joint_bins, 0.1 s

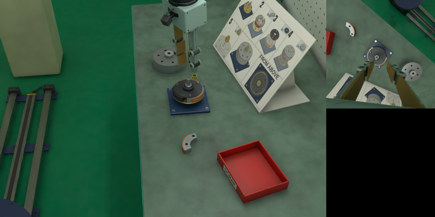R joints -12 47 92 2 36 -19, 879 190 152, 6 3 -100, -50 87 -1, 52. Torso joints 205. Camera 725 -929 999, 4 73 -68, 100 -9 -3

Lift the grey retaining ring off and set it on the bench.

129 131 127 127 128 126 75 128
